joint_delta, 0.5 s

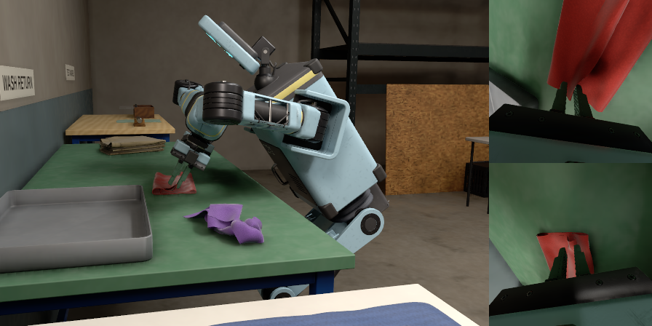R joints 140 32 -105 142 64 -86 23, 411 -112 35, 49 0 -87, -87 0 -49, 15. L joints 139 34 -106 134 -117 82 14, 462 114 32, 49 0 -87, -87 -1 -49, 14. Torso joints 287. Base. Camera 581 1567 339, -22 -96 -17, -97 22 1

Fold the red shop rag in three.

R507507516489541508477513 L511504509489541492475514
